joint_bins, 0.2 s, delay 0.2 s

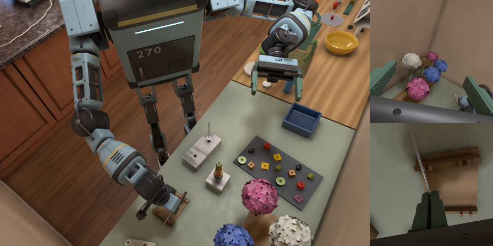R joints 75 15 -60 54 -116 76 80, 610 -117 39, 7 25 -96, -76 -62 -22, 3. L joints 61 73 -41 133 23 -31 -116, 519 241 413, 89 -46 -7, -45 -89 9, 110. Torso joints 475. Base. Camera 941 -107 972, -59 11 -80, 28 96 -7

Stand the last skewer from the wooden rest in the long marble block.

123 140 128 154 127 121 118 0 128 128 128 128 128 128 128 255 128 128 128 128
